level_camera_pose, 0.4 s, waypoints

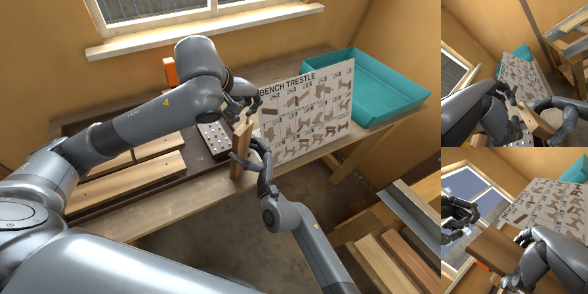R 64 494 366, -78 -2 63, 63 -1 78, 63, tips 17 7 124, 27 87 125, 6 87 124, -16 87 121. L 55 379 378, 3 100 3, -73 4 -68, 9, tips 17 -29 107, 26 -64 109, 6 -44 74, -13 -40 66. Base. Camera 1499, 0 80 60, 100 0 0
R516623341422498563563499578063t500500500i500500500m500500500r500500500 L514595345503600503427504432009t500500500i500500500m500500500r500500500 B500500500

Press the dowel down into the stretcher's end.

R516625341422499563563500578048t503548487i499472496m500483497r499493500 L514598345503600503427504432009m500500499
